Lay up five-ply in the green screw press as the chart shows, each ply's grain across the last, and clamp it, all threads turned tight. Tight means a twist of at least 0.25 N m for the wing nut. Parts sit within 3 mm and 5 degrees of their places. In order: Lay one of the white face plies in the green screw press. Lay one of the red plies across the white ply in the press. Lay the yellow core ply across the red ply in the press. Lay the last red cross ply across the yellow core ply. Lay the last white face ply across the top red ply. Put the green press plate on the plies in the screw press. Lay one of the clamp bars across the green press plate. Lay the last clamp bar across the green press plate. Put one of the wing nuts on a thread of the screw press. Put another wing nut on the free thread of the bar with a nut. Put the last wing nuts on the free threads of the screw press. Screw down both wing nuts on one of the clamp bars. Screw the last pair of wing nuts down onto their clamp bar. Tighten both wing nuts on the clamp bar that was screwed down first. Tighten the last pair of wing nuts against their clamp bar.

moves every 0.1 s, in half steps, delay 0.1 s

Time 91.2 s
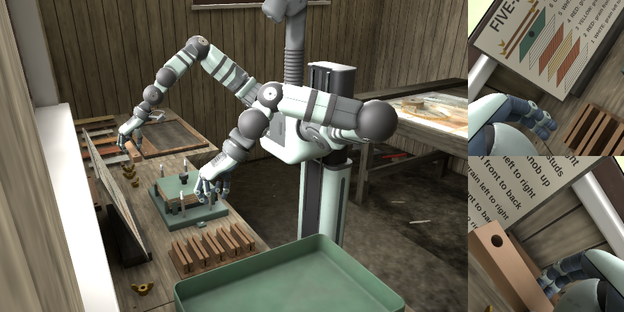C523 R414613531496600505411499455022t513521604i520556605m505556605r491535549e467538595 L486606440500600501596500528032t513483604i520438605m505438605r492466555e575561434

R588494411506500502500r500501498
R589498410506500502500
R589498410504500501500
R588498411503500502500
R585500415503500502500
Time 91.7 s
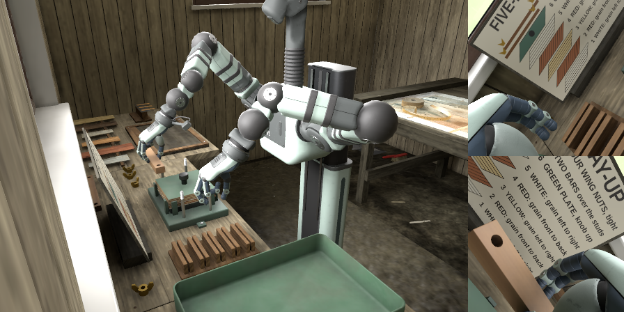C523 R437612507494599510411500455022t513521604i520556605m505555605r491536547e478535571 L486606439500600501596500528032t513483604i520438605m505438605r492466555e575561434

R571508429503500502500
R552516450
R528512474
R509504495500500500500
hold
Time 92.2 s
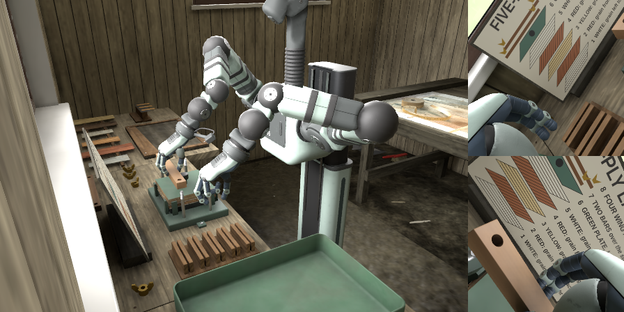C523 R452614493493599512411499455022t513521604i520556605m505555605r491536547e485537558 L486606439500600501596500528032t513483604i520438605m505438605r492466555e575560434

hold
Rt501523493
R502500501502498501500
R500506503
R500510503500498503500
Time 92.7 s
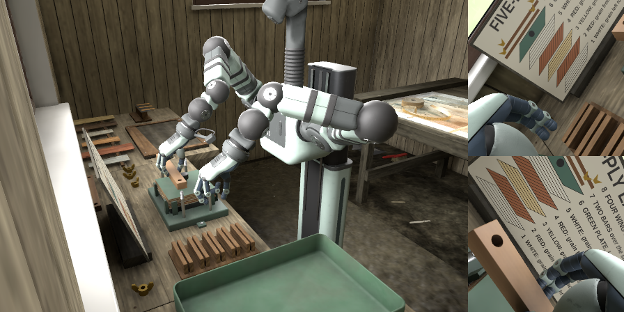C523 R451615493492599513411499454022t513521604i520556605m505555605r491536547e485537558 L486606439500600501596500528032t513483604i520438605m505438605r492466555e575561434

R502512504500496503500
R502514504
R500514503
R500514503
R500510503
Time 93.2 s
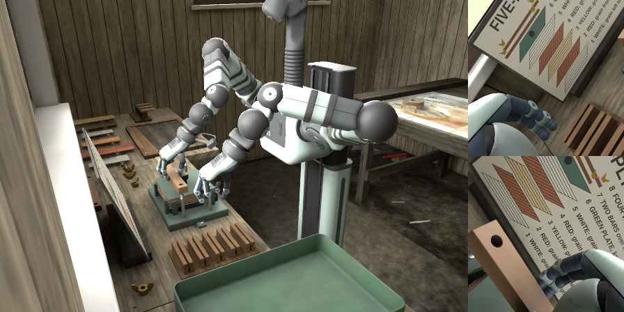C523 R451618493491599513412498453022t513520605i520556605m505555605r491536547e485538557 L486606439500600501596500528032t513483604i520438605m505438605r492466555e575561434

R502506504
hold
hold
hold
R502506501e492510494
